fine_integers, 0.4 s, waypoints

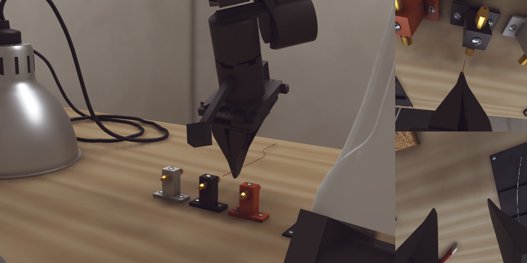R 399 -294 916, -6 0 -100, -3 100 1, 75. L 400 40 830, 36 10 -93, -18 98 4, 0. Camera -152 -405 1050, 71 66 -23, 68 -73 0
39891,-29432,91623,541,-30845,-72,7500,40023,3989,82970,-2386,27570,1019,0

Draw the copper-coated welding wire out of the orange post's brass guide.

39889,-29427,91622,544,-30845,-72,7500,39638,3995,82882,-2312,27604,1046,0
